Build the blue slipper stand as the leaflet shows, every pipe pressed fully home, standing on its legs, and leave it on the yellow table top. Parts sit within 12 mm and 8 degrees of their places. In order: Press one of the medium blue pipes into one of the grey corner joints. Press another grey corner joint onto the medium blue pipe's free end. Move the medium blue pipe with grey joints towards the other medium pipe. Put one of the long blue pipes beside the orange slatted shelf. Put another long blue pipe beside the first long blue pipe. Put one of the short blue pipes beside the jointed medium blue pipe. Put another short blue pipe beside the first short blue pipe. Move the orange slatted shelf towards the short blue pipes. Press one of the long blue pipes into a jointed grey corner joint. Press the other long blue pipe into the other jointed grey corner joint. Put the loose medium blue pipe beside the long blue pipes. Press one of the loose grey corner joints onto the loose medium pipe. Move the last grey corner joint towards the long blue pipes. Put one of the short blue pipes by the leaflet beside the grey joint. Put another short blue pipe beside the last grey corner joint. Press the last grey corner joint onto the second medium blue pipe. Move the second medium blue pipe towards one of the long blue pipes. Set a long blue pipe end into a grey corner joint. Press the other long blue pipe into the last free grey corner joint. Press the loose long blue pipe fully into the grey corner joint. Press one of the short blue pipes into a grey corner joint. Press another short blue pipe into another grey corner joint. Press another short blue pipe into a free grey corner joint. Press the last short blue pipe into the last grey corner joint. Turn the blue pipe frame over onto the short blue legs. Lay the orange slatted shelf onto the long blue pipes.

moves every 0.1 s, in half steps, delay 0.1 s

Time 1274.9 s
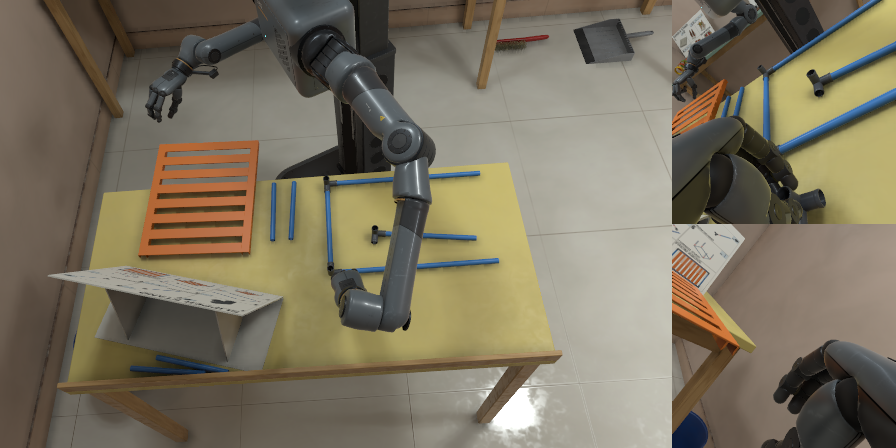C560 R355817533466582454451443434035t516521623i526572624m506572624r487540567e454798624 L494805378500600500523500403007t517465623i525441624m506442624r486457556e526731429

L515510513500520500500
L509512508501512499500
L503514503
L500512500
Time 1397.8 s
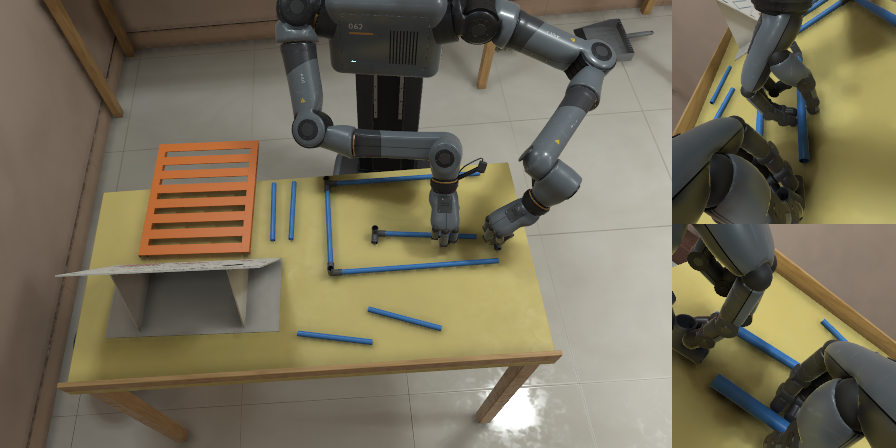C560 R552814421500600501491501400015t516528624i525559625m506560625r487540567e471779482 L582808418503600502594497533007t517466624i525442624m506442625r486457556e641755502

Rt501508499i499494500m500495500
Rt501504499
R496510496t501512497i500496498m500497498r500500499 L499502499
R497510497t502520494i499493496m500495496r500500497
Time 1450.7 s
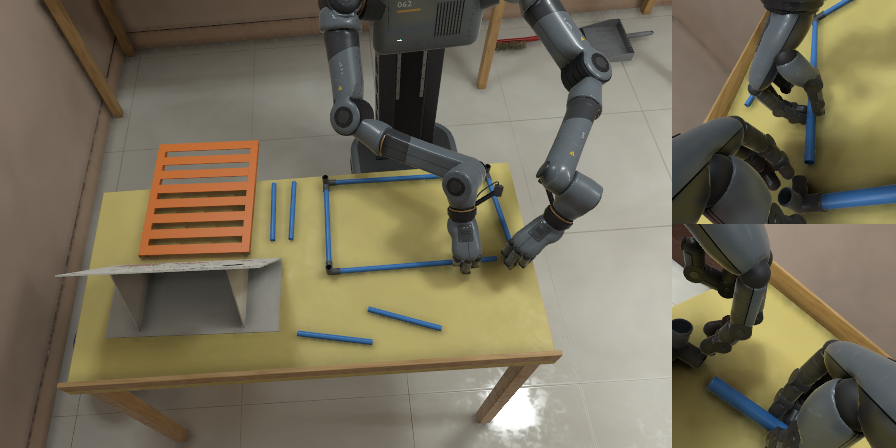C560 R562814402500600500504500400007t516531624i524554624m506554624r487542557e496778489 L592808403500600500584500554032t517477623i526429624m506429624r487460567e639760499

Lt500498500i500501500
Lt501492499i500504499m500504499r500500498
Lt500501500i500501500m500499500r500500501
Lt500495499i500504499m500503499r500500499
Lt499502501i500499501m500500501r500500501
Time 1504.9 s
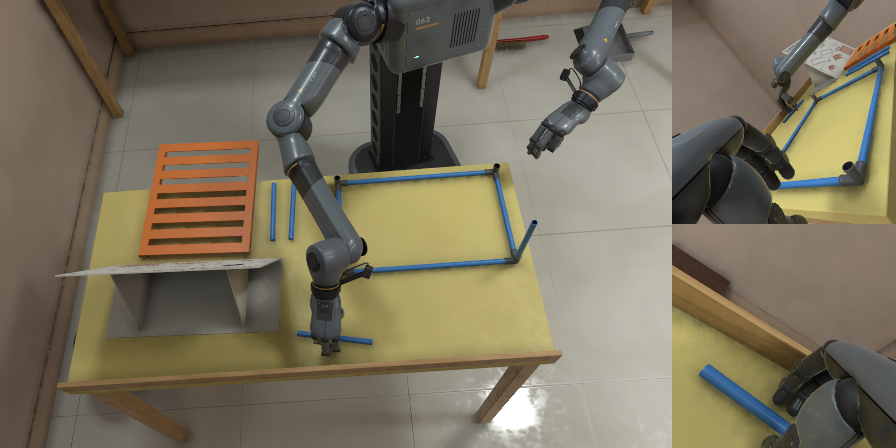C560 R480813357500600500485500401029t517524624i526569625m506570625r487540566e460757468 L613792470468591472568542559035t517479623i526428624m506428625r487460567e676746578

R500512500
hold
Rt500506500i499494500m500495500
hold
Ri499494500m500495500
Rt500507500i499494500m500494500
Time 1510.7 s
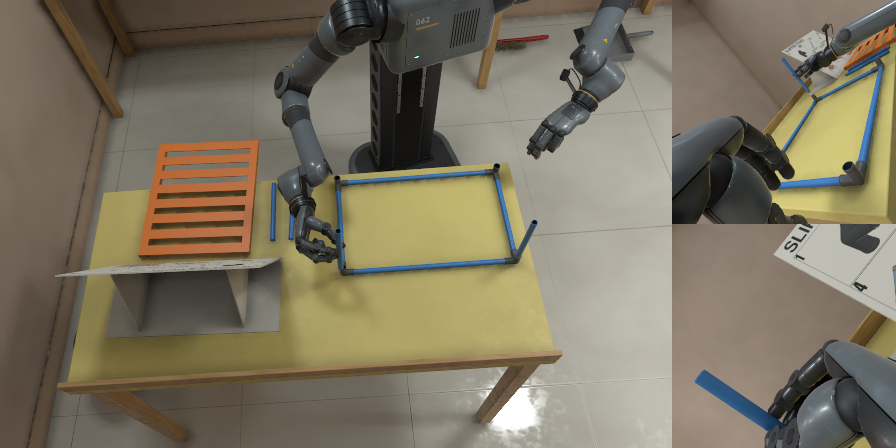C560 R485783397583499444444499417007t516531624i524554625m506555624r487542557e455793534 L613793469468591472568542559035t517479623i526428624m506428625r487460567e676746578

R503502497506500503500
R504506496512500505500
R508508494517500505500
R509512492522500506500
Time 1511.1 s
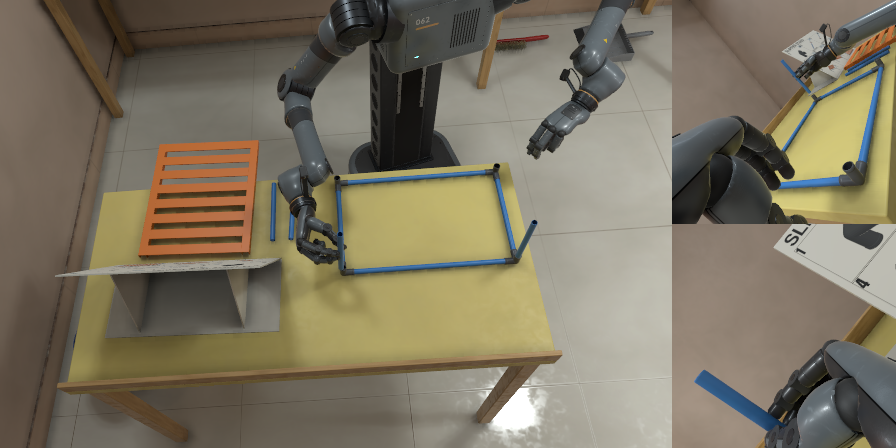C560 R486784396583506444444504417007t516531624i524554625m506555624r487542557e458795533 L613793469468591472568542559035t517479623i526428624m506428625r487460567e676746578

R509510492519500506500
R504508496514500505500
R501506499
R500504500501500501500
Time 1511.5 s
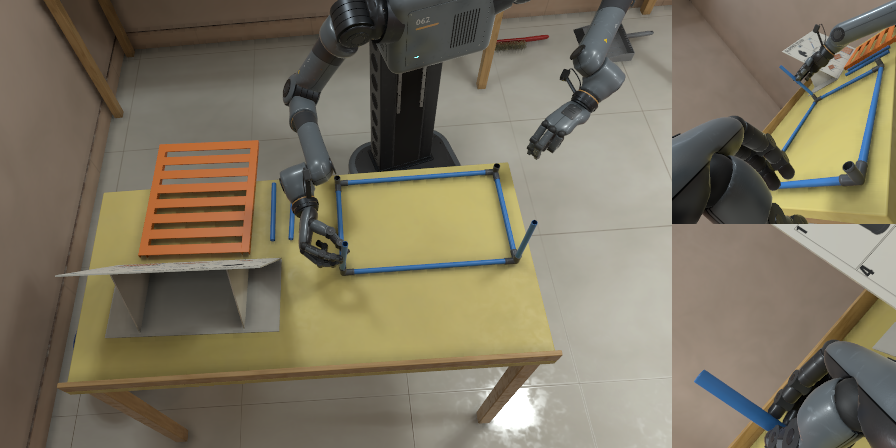C560 R487786395582515445444511418007t516531624i524554625m506555624r487542557e461797531 L613793469468591472568542559035t517479623i526428624m506428625r487460567e676746578

R500506500
R500506500
R501502499
R503502497
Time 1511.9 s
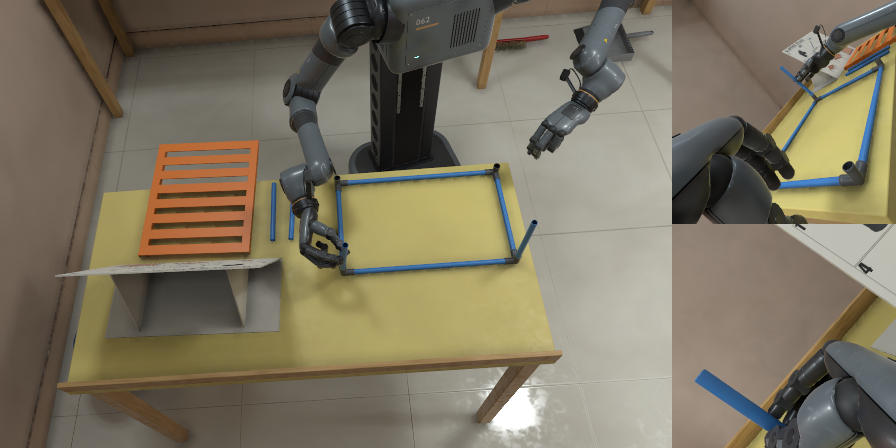C560 R487787395582515445444511418007t516531624i524554625m506555624r487542557e461797531 L613793469468591472568542559035t517479623i526428624m506428625r487460567e676746578

hold
R500502500496500499500
R495502509487500494500
R491506516482500490500
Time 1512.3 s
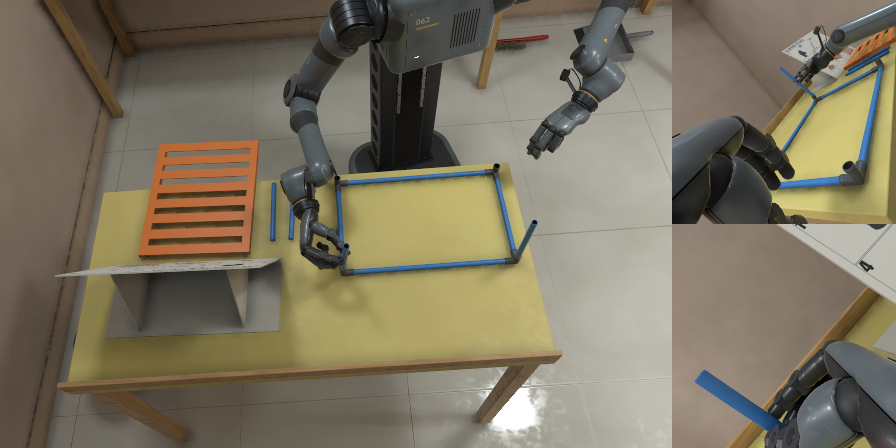C560 R487787395583511445444508418007t516531624i524554625m506555624r487542557e460797532 L613793469468591472568542559035t517479623i526428624m506428625r487460567e676746578

R491506516484500491500
R494508513487502494500
R496510507488500495500
R499510504491500495500
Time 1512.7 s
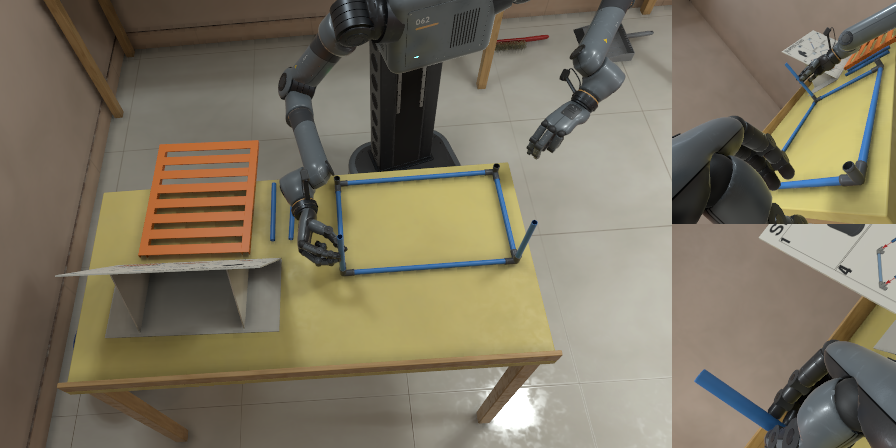C560 R486789398583500444444503417007t516531624i524554625m506555624r487542557e456793535 L613793469468591472568542559035t517479623i526428624m506428625r487460567e676746578

R497506503
Rm500493497r500501499
hold
hold
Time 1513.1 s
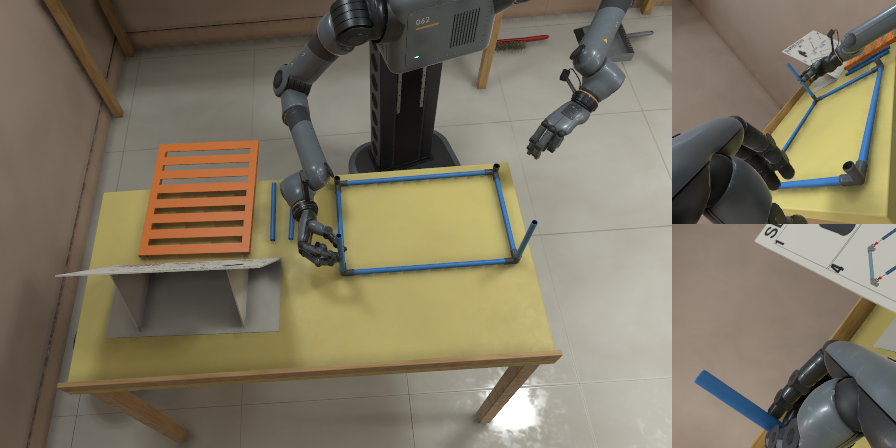C560 R486790399583498444444502417007t516531624i524554625m506555625r486543556e455792536 L613793469468591472568542559035t517479623i526428624m506428625r487460567e676746578

R500502500t504532487i499484493m500489494
Rt505534485i499482492m500488493
R500506500
R500508500
R500508500
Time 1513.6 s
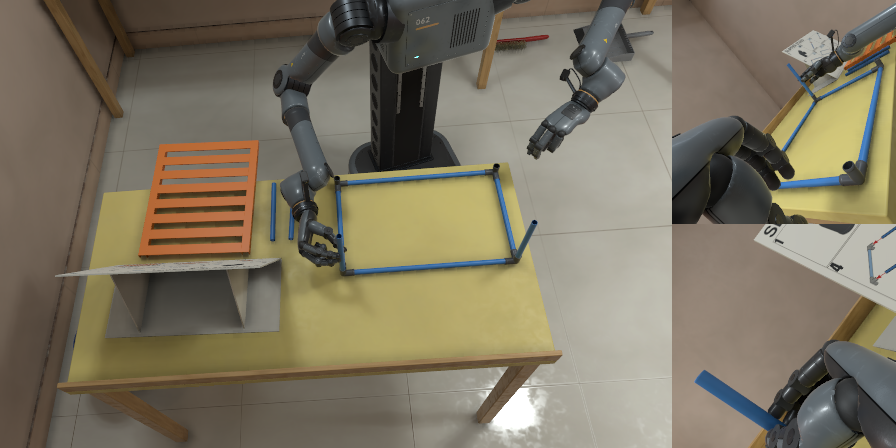C560 R486791399583499444444502417006t516532624i524554625m506555624r486543556e454792535 L613793469468591472568542559035t517479623i526428624m506428625r487460567e676746578

R499508501
R499510501
R500512500
hold
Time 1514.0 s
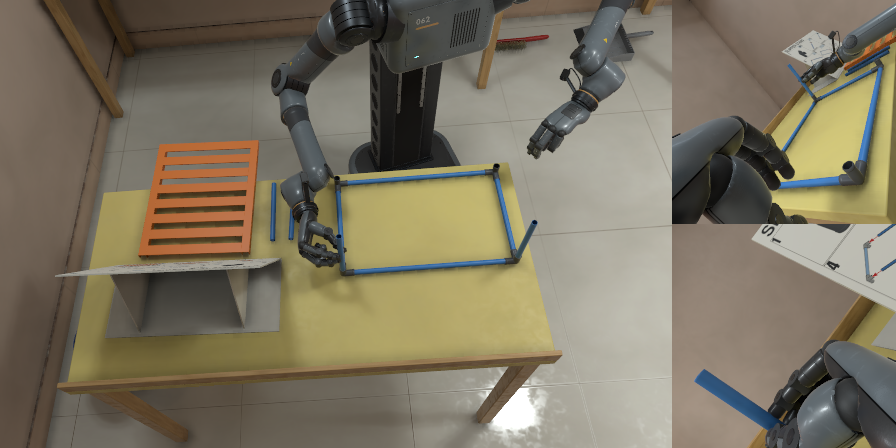C560 R486791399583498444444502417006t516532624i524554625m506555624r486543556e453791535 L613792469468591472568542559035t517479623i526428624m506428625r487460567e676746578

R501514499
hold
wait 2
R500508500
R499504499
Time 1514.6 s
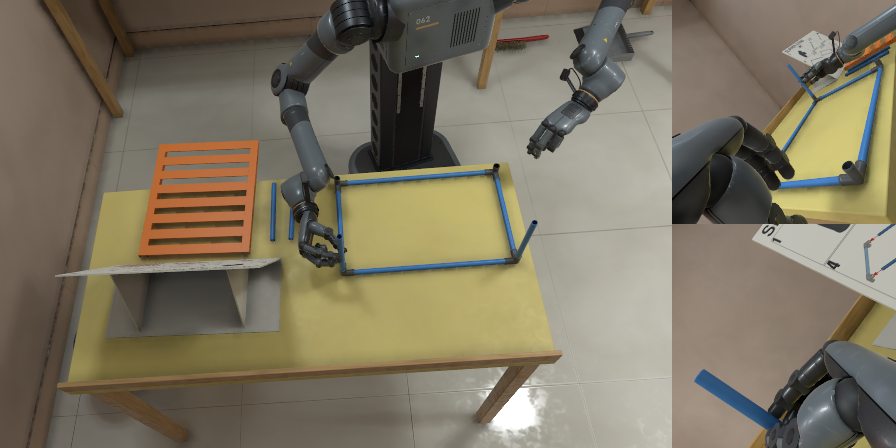C560 R486791399583498444444501417006t516532624i524554625m506555624r486543556e453791535 L613792469468591472568542559035t517479623i526428624m506428625r487460567e676746578

R499496499
R500488500
R500484500
R500486500
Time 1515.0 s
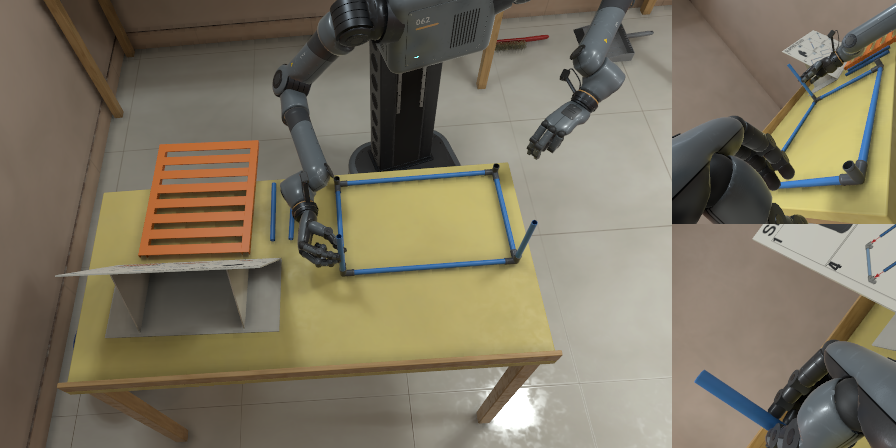C560 R486790399583498444444502417006t515532624i524554625m506555624r486543556e455793536 L613793469468591472568542559035t517479623i526428624m506428625r487460567e676746578

R500492500
hold
R499500501
R499500501
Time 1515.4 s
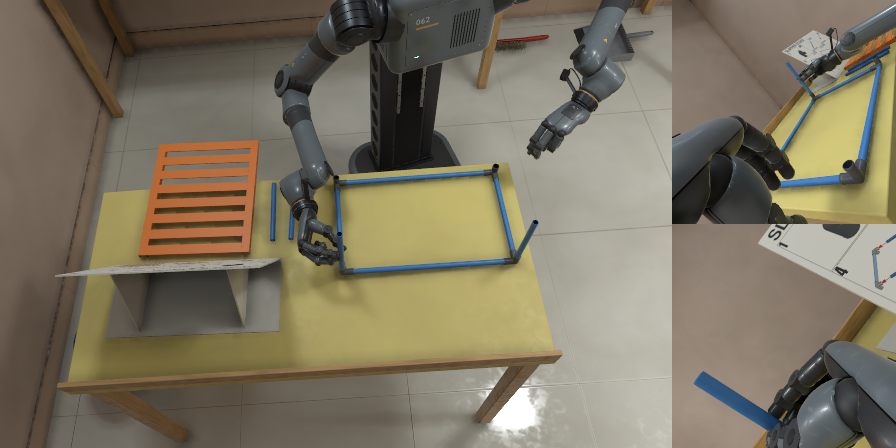C560 R486788399583498444444502417006t515532624i524554625m506555624r486543556e455793536 L613793469468591472568542559035t517479623i526428624m506428625r487460567e676746578

hold
hold
R500504500
R500510500
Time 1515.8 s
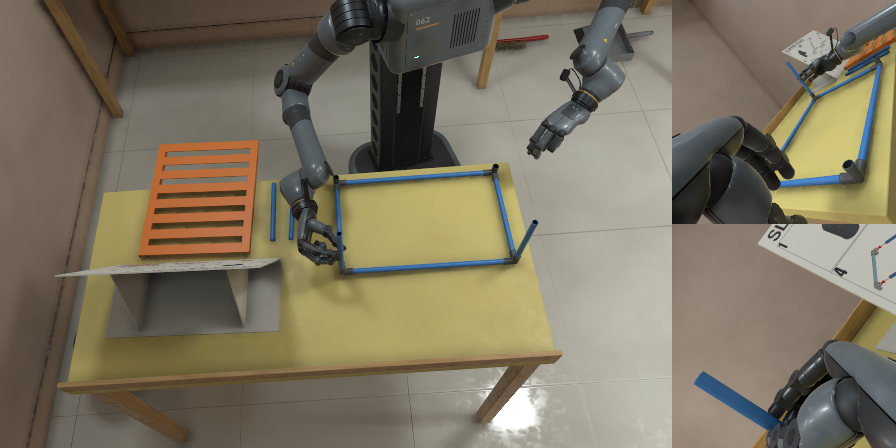C560 R486789399583498444444502417006t515532624i524554625m506555624r486543556e455792536 L613793469468591472568542559035t517479623i526428624m506428625r487460567e676746578

R500512500
R500508500t504525491i499485494m500490495
R500504500t501509498i500495499m500496499
Rt500499500i500501500m500501500
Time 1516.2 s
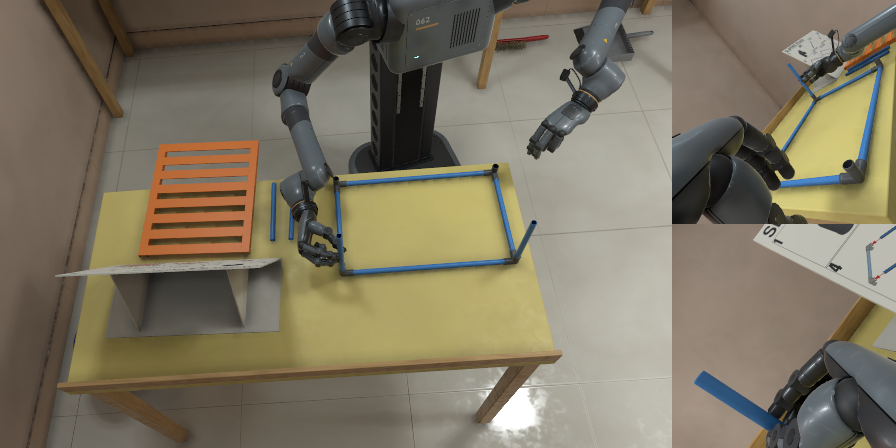C560 R485790399583498444444502417007t515532624i524555626m506555625r486543556e454792536 L613793469468591472568542559035t517479623i526428624m506428625r487460567e676746578

Rt500499500i500501500m500501500
R503500500t500499500i500503500m500502500
Rt500499499i500502499m500502499
Rt500496499i501507499m500506499r500499502
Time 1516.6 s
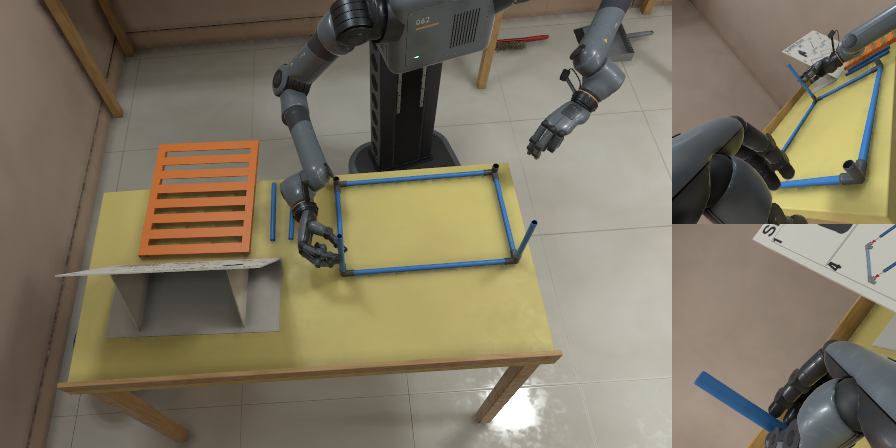C560 R486791399583498444444502417012t515530624i524557626m506558625r486543556e454792536 L613793469468591472568542559035t517479623i526428624m506428625r487460567e676746578

Rt501492500i501514500m500511500r500499505
Rt501490500i501514500m500513501r500499505
Rt501494500r500499505
Rt501498500r500499505
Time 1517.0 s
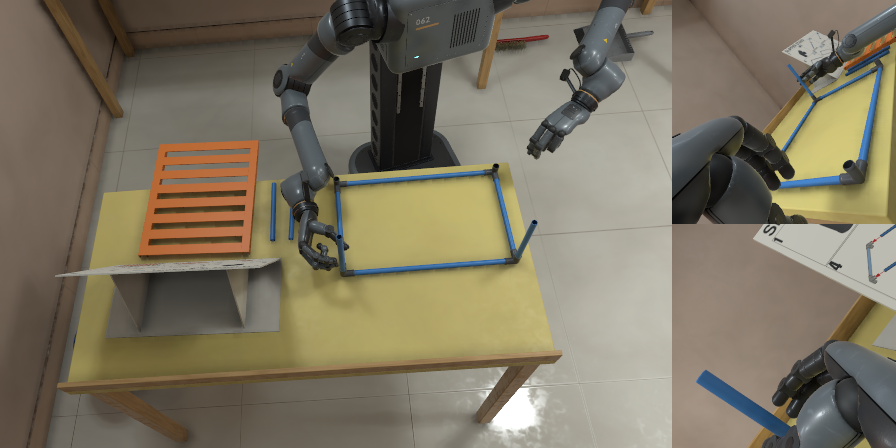C560 R486791399583498444444502417034t516521624i526571625m506571625r487541561e454792536 L613793469468591472568542559035t517479623i526428624m506428625r487460567e676746578

Rr500499505
hold
hold
R497498500r500500501
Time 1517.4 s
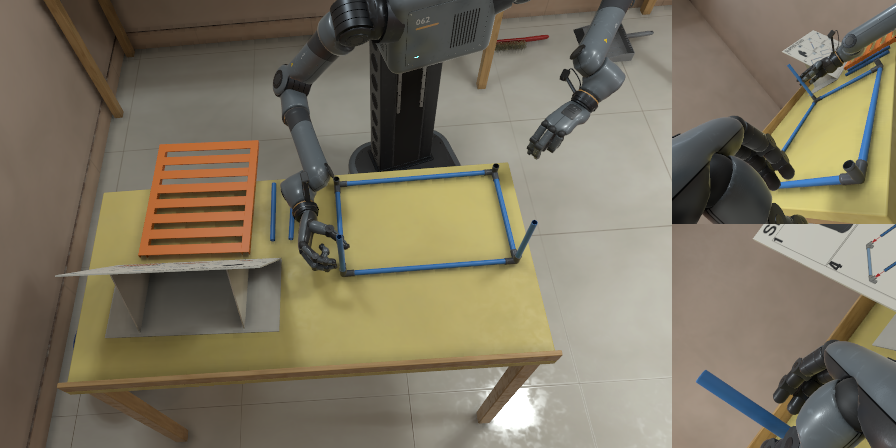C560 R486791399583498444444502417035t517521624i526572625m506572625r487540566e454792536 L613793469468591472568542559035t517479623i526428624m506428625r487460567e676746578

R493490505
R486482509
R478484515
R471488520t500503500i500497500m500497500
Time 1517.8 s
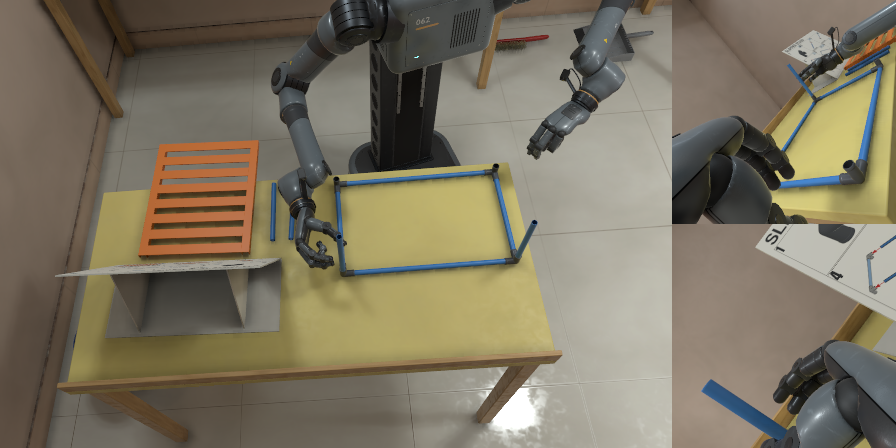C560 R483788400583499444444502417035t517521624i526572625m506572625r487540567e452790538 L613793469468591472568542559035t517479623i526428624m506428625r487460567e676746578

R471484520t500505499i500497499m500497499r500500499
R474480517t500503500i500498500r500499500
R484480512t500501500r500499500
R495482506r500500501
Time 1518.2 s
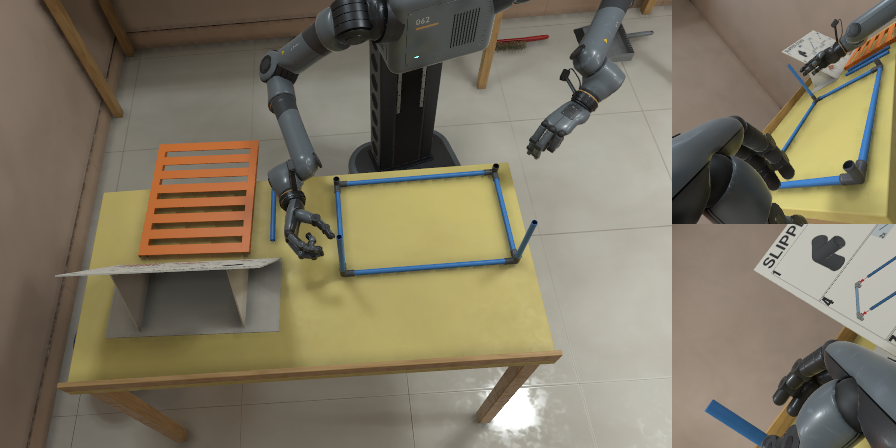C560 R477784404583498444444502417029t517524624i526570625m506569624r487540567e445783541 L613793469468591472568542559035t517479623i526428624m506428625r487460567e676746578

R499490501
hold
hold
hold
hold
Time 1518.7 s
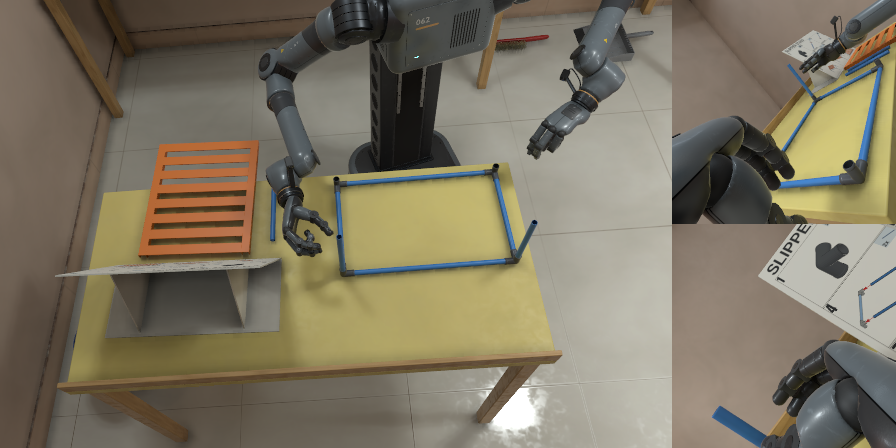C560 R477783404583498444444502417029t517524624i526570625m506569624r487540567e445783541 L613793469468591472568542559035t517479623i526428624m506428625r487460567e676746578

hold
R500500500499500504500
R499496504498498511500
R498492509497498521500
R498490511496498534500e503498511
R498488517495496544500e508502515
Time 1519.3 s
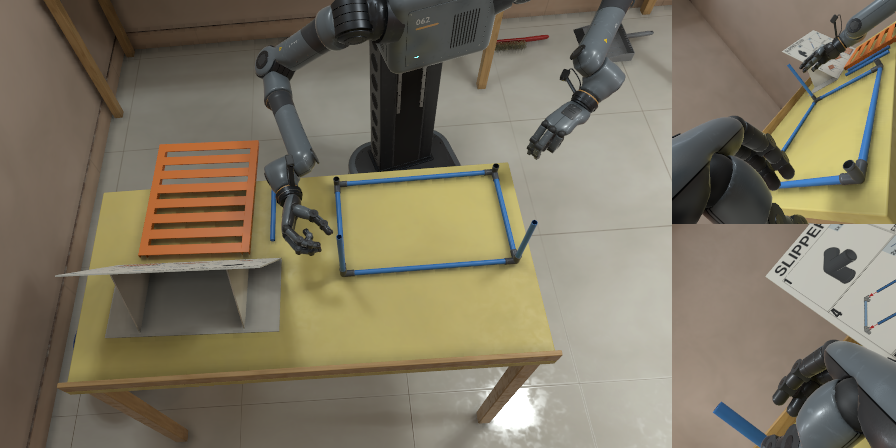C560 R477782405583507445445494417029t517524624i526570625m506569624r487540567e445781543 L613793469468591472568542559035t517479623i526428624m506428625r487460567e676746578

R498486523495492554500e501496517
R497484530494488564500e500494518
R495482536491486570500e500494521
R492484542490482574500e501492523
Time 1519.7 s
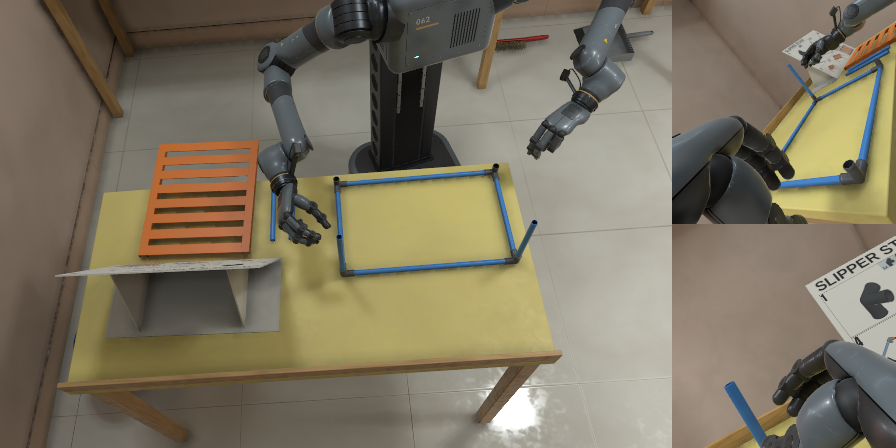C560 R476780411576539449459469414029t517524624i526570625m506569624r487540567e445780547 L613793469468591472568542559035t517479623i526428624m506428625r487460567e676746578

R491486546489480576500e501492523
R491488549490476574500e501490523
R490490550490474571500e503492521
R488490546490474566500e502492518
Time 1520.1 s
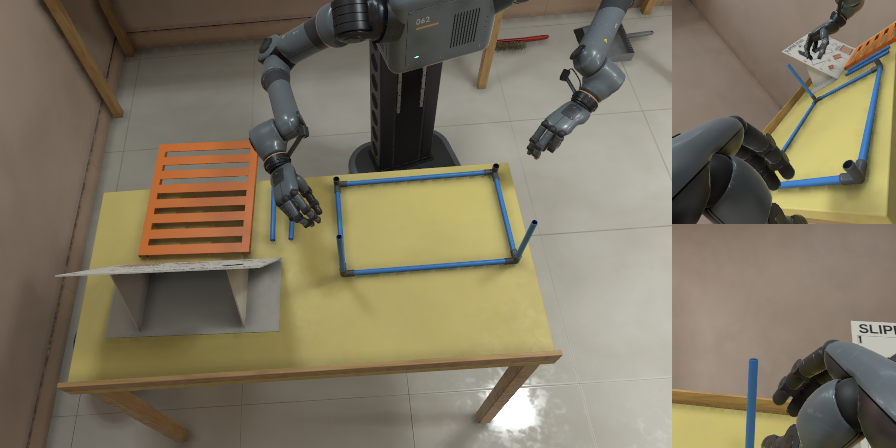C560 R473779421553572454497448415029t517524624i526570625m506569624r487540567e446779552 L613792469468591472568542559035t517479623i526428624m506428625r487460567e676746578

R490492542492476557500e501494517
R491494535493480547500e499494513
R492496527495484539500e501496511
R494496519497488524500e500496506
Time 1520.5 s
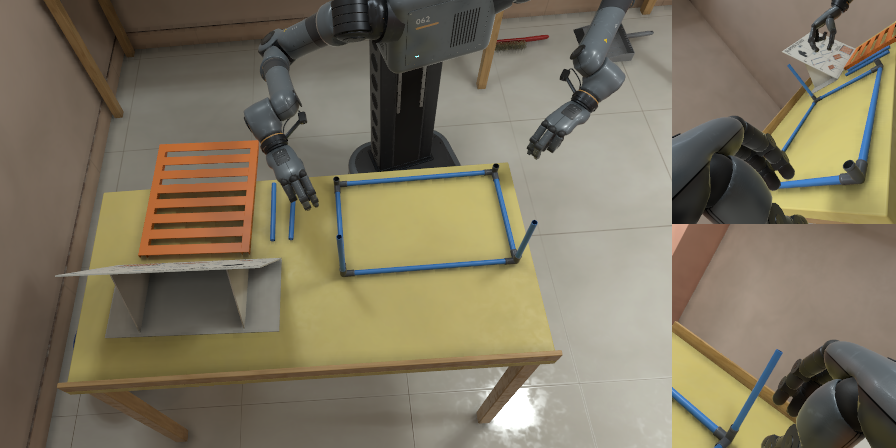C560 R470778430528585455532448421029t517524624i526570625m506569624r487540567e446778555 L613793469468591472568542559035t517479623i526428624m506428625r487460567e676746578

R496498510499494513500e500498503
hold
hold
R499502501499496499500
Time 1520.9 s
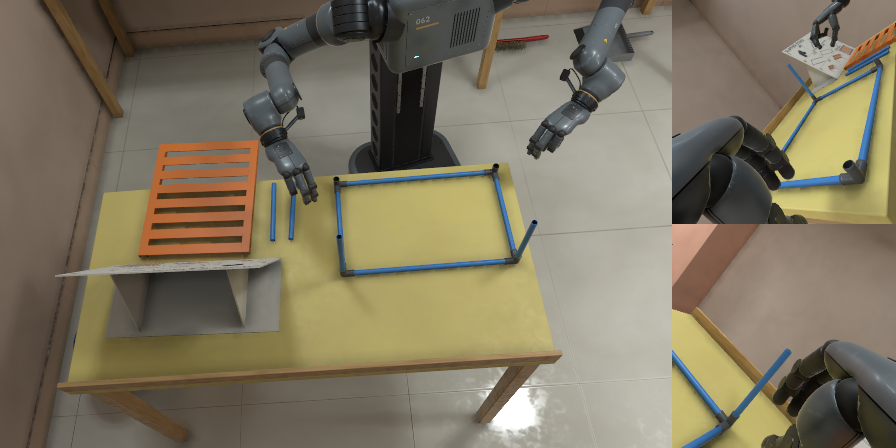C560 R469777432522587455539450423029t517524624i526570625m506569624r487540567e446777556 L613793469468591472568542559035t517479623i526428624m506428625r487460567e676746578

R496504504499490499500
R489508509500484497500
R484512512500478497500
R481514515497470497500
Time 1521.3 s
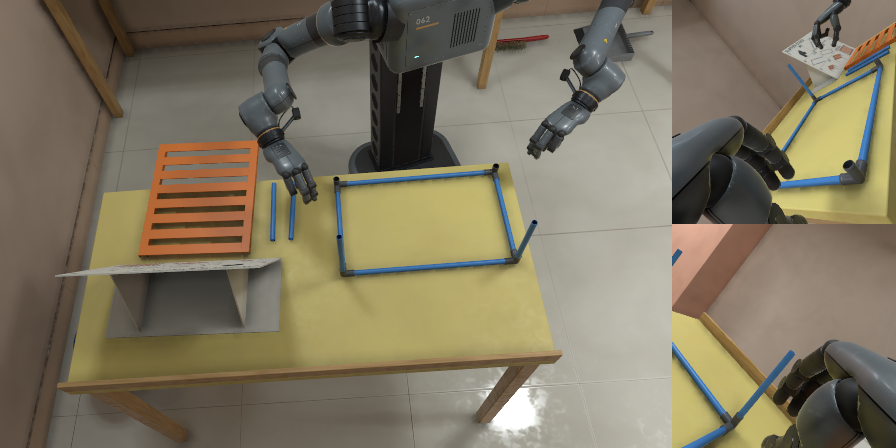C560 R468779434527586457545449427029t517524624i526570625m506569624r487540567e446778555 L613793469468591472568542559035t517479623i526428624m506428625r487460567e676746578

R480514517497466497500
R478516518497466497500
R480516517497466497500
R480516517499466499500
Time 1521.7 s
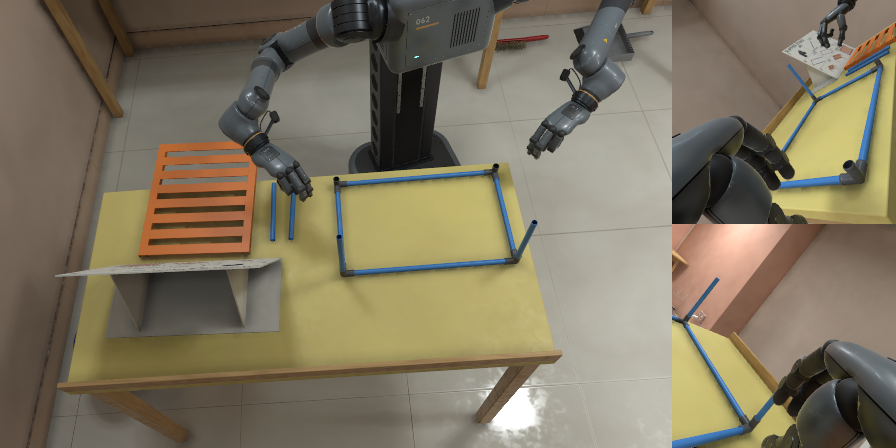C560 R464782437539584463561446442029t517524624i526570625m506569624r487540567e446780550 L613793469468591472568542559035t517479623i526428624m506428625r487460567e676746578

R482518514501466501500
R485518514503468508500
R487520512505472515500
R489524512508476521500
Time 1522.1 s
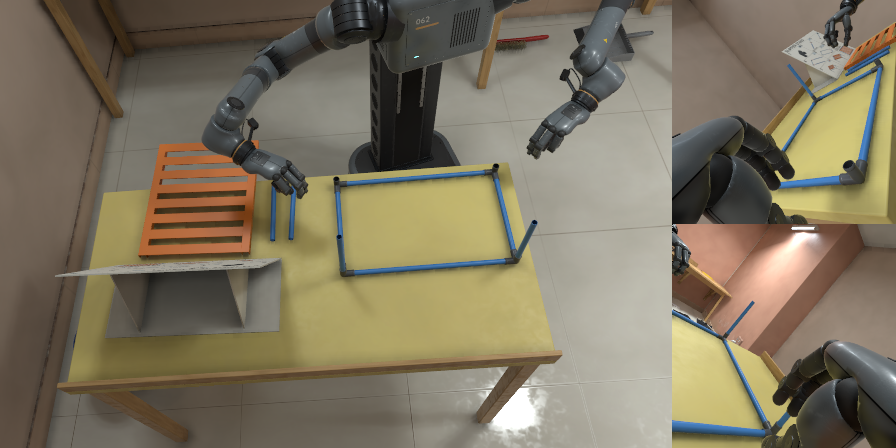C560 R460786441543586473575449458029t517524624i526570625m506569624r487540567e442778543 L613793469468591472568542559035t517479623i526428624m506428625r487460567e676746578

R491524510508476524500
R491524510509476526500e475468483
R491524510509478526500e475466483
R491524510509478526500
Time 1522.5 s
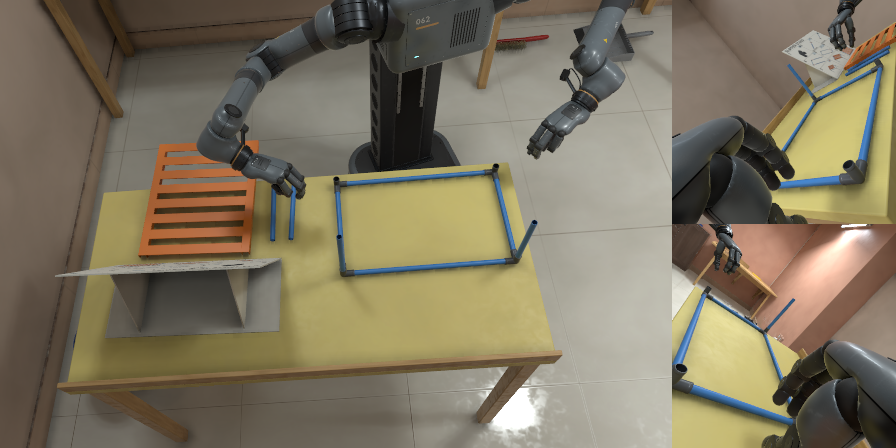C560 R457792444531594485589466470029t517524624i526570625m506569624r487540567e437771539 L613793469468591472568542559035t517479623i526428624m506428625r487460567e676746578

R492524512509476526500
R492526512509476526500
R491526510507478525500
R491522510507480522500
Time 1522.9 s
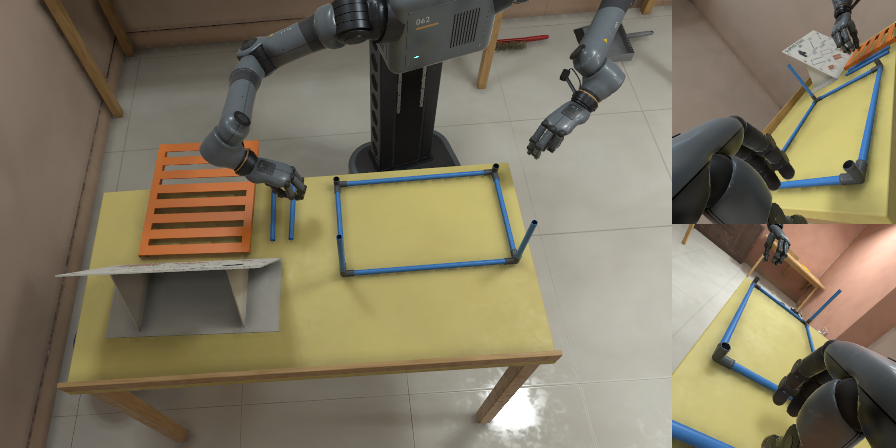C560 R455797447514599495598486485029t517524624i526570625m506569624r487540567e434766535 L613793469468591472568542559035t517479623i526428624m506428625r487460567e676746578

R494518510507482519500
R497514506504488514500
R499508504503492508500
R499502501502496504500
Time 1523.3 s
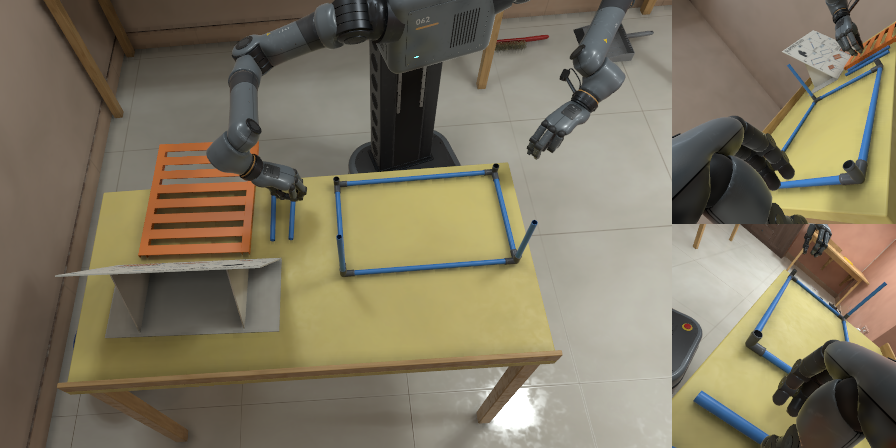C560 R453801449502600500600498496029t517524624i526570625m506569624r487540567e432763533 L613793469468591472568542559035t517479623i526428624m506428625r487460567e676746578

hold
hold
R503506497
R504514493
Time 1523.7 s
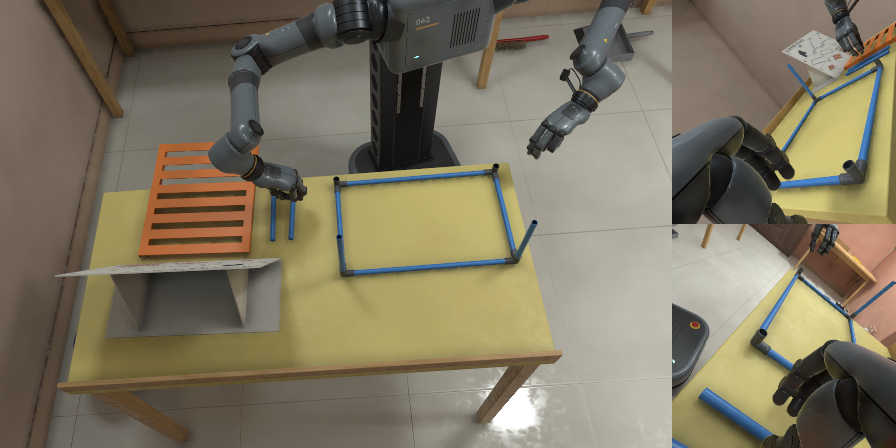C560 R453802448500600500600500497029t517524624i526570625m506569624r487540567e432763533 L613793469468591472568542559035t517479623i526428624m506428625r487460567e676746578

R506524490
R508532488500498500500
R508536488
R505536491
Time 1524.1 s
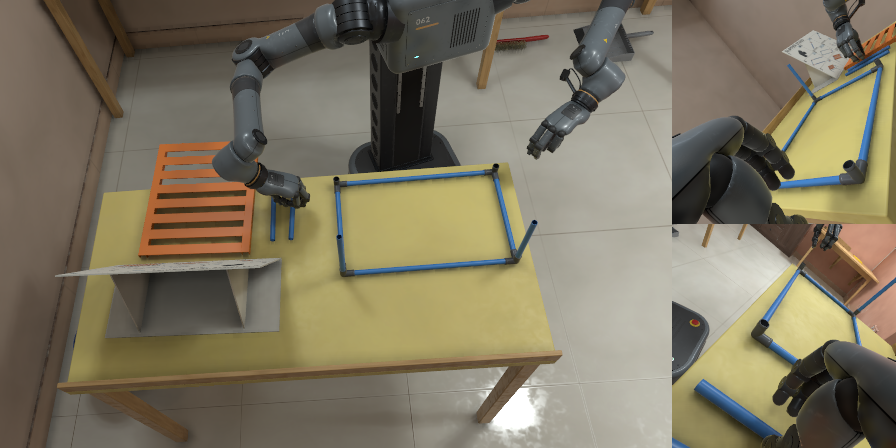C560 R454808446500600500600500498029t517524624i526570625m506569624r487540567e433765531 L613793469468591472568542559035t517479623i526428624m506428625r487460567e676746578

R503534497
R500526500
R499518501
R499510501
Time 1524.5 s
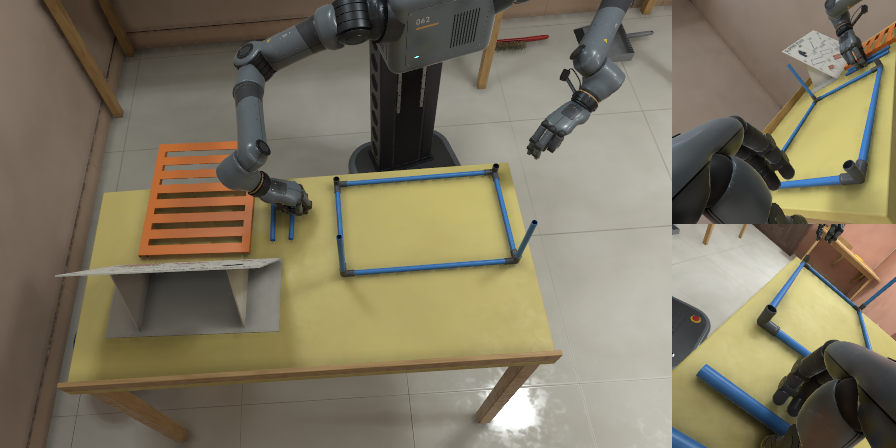C560 R454814446500600500600500498029t517524624i526570625m506569624r487540567e434766530 L613793469468591472568542559035t517479623i526428624m506428625r487460567e676746578

R500506500
hold
hold
Rt500503500i500496500m500498501
Rt500505500i499494500m500496501
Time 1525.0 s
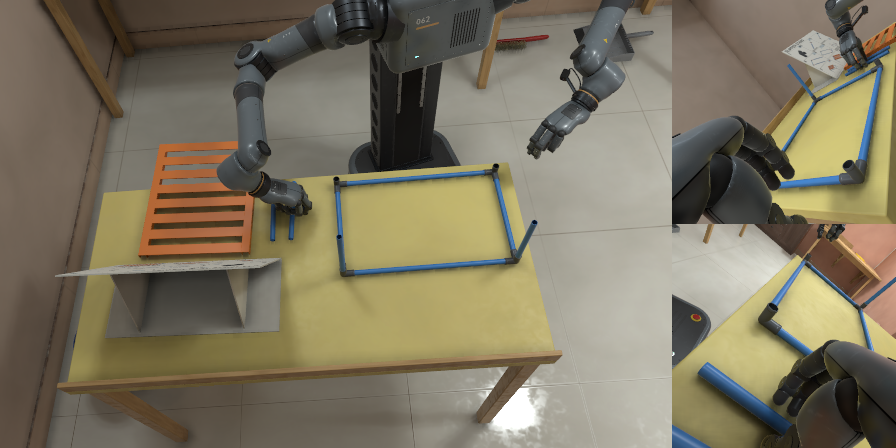C560 R454814446500600500600500498029t517524624i526570625m506569624r487540567e434766530 L613793469468591472568542559035t517479623i526428624m506428625r487460567e676746578

Rm500495500
Rt500506500i499493500m500494500
Ri499494500m500494500
R503506500t500506500i499494500m500495500
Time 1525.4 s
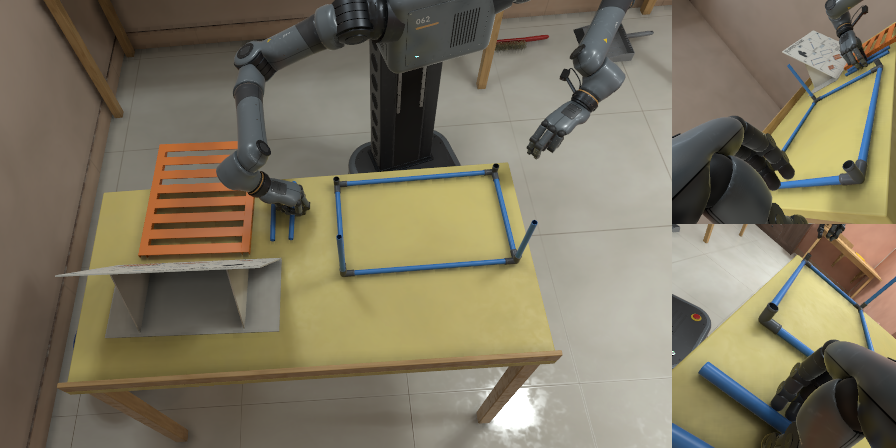C560 R454814446500600500600500498019t517526624i525561625m506562625r487540567e434766530 L613792469468591472568542559035t517479623i526428624m506428625r487460567e676746578

Rt500508499i499493499m500494499
Rt500508499i499493499m500494499
Rt500509499i499494500m500495500
Rt500503499i500500499m500496500
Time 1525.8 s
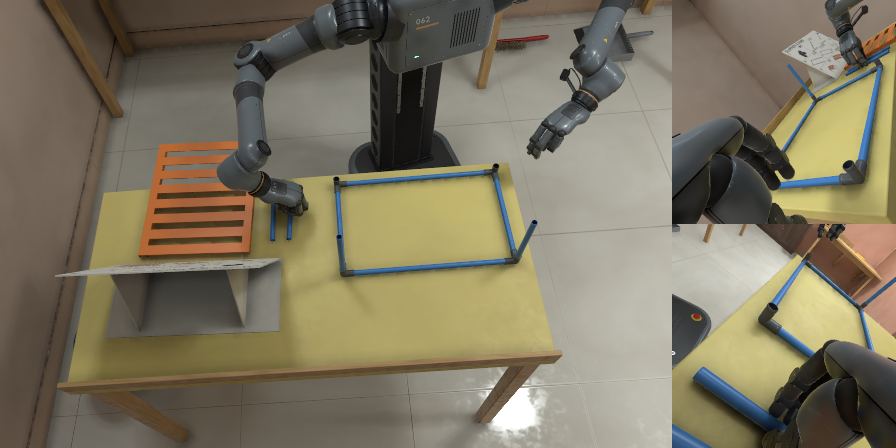C560 R454814446500600500600500498010t517529624i524555625m506556625r487540567e434766530 L613793469468591472568542559035t517479623i526428624m506428625r487460567e676746578

Rt500507498i500498499m500499499r500500499
Rt501515496i500494498m500496498r500500497
Rt502522493i499491497m500494496
Rt503523493i499490496m500492496r500500497
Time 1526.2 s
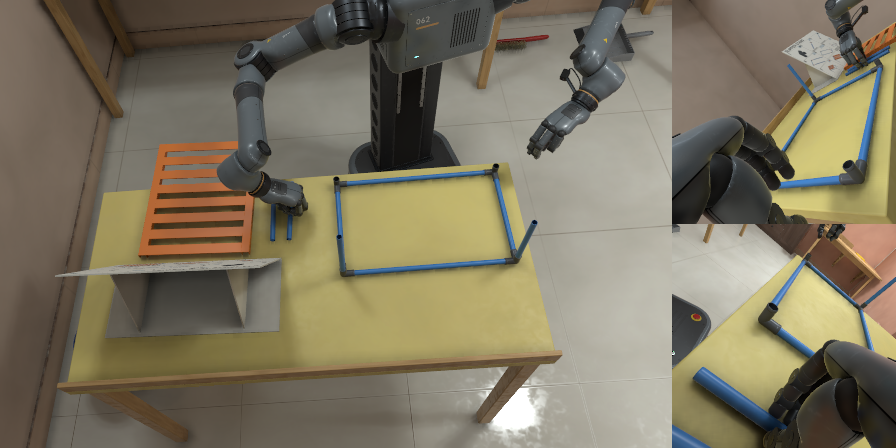C560 R454814446500600500600500498008t516530624i524555625m506555624r487540565e434766530 L613792469468591472568542559035t517479623i526428624m506428625r487460567e676746578

Ri499489496m500491496r500500497
Rr500500497
Rt503522493r500500497
R499506501i499489495r500500497
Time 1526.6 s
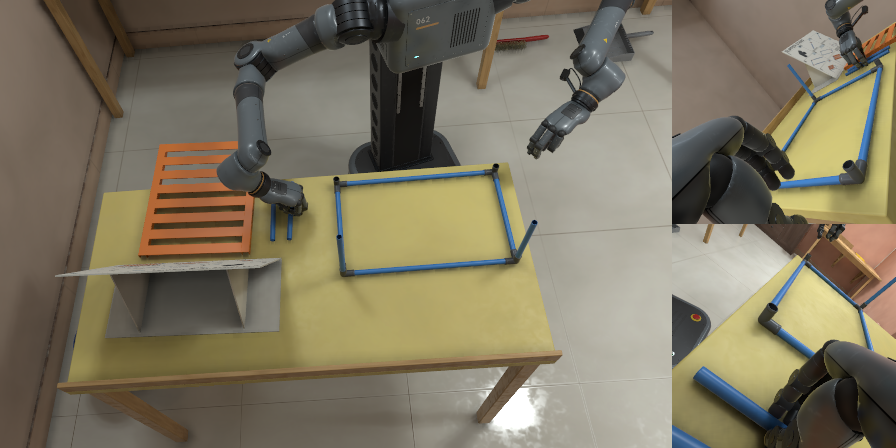C560 R454814446500600500600500498007t516531624i524554625m506555624r487540561e434766530 L613792469468591472568542559035t517479623i526428624m506428625r487460567e676746578

hold
R500504500r500501497
R500498500 L507500501
R500488500 L520500505
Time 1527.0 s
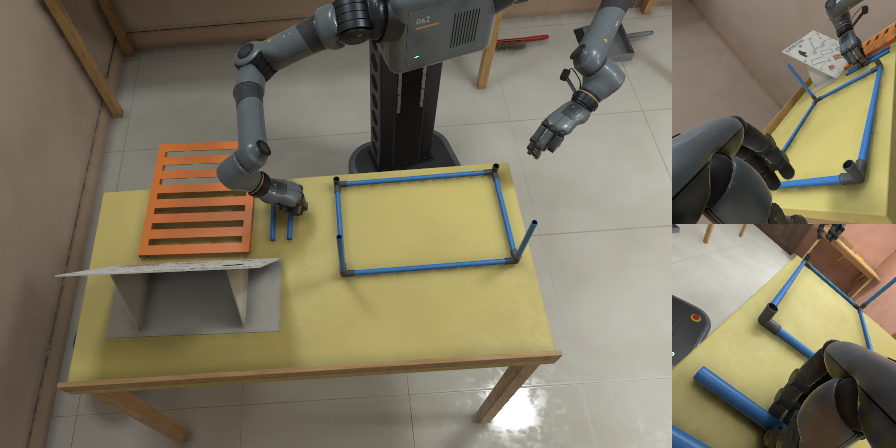C560 R454814446500600500600500498007t516531624i524554625m506555625r487541558e434767530 L614792469468591472568542559035t517479623i526428624m506428625r487460567e675747578

R501470501m500491495r500501499 L542500513
R509454502503500500500e493482499 L558500519
R523446504507502498500e491478492 L566500522
R541446505514506496500 L563500519
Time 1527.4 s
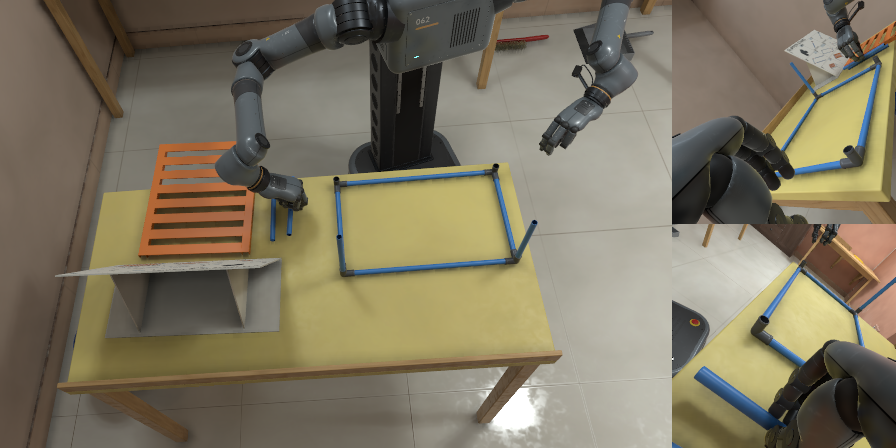C560 R457805446501600502600499498007t516532624i524555625m506555624r487542557e432763530 L625792473468590472568543559035t517479623i526428624m506428625r487460567e673750586

R566454508522508496500 L547500513
R584460508528510496500 L530500508
R594466509532510494500 L514500505
R600466511534510492500 L504500501
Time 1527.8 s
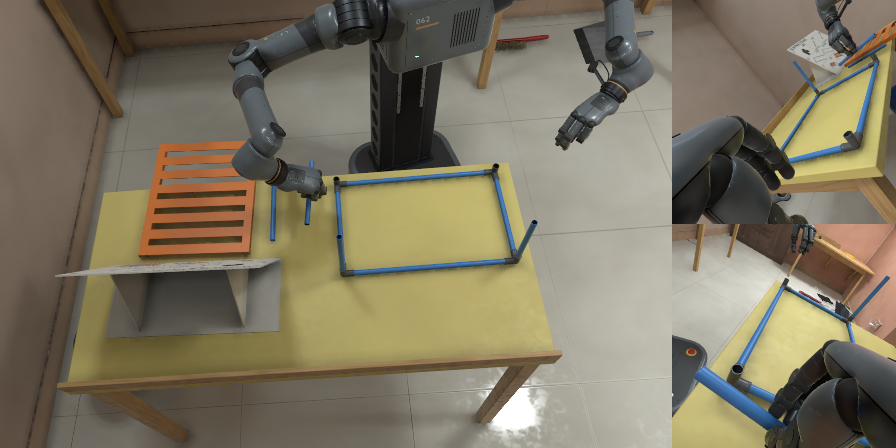C560 R473796449504598522600498490007t516532624i524555625m506555624r487542557e431761524 L632792475468591472568542559035t517479623i526428624m506428625r487460567e671752589

R600466511534512492500e498484460
R600468511534512492500e499484459
R598468513534512492500e504488453
R600468514532512491500e507494456
